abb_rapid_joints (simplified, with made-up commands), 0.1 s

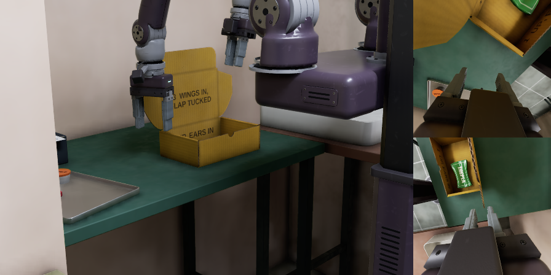R joints 5 42 0 92 19 48 -106, 520 -172 226, 1 24 -97, 100 -3 0, 26. L joints 2 43 10 106 1 21 -73, 448 198 117, 0 -1 -100, -94 -34 1, 68. Torso joints 773. Base. Camera -617 1068 443, 69 -68 -26, -71 -71 -1
T_ROB_R: MoveAbsJ [4.6,42.4,-0.4,92.3,18.9,47.9,-106.1], v10, fine, tool0;
T_ROB_R: g_MoveTo 25.8;
T_ROB_L: MoveAbsJ [1.6,42.7,10.3,105.7,1.5,21.4,-72.9], v10, fine, tool0;
T_ROB_L: g_MoveTo 68.0;
Set_torso [773.2];
Set_base [0.0,0.0,0.0];

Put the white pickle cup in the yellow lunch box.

T_ROB_R: MoveAbsJ [4.6,42.4,-0.4,92.2,18.8,47.9,-106.0], v10, fine, tool0;
T_ROB_L: MoveAbsJ [8.9,44.8,9.5,102.1,-0.6,23.7,-72.2], v300, fine, tool0;
Set_base [-0.1,0.0,0.0];
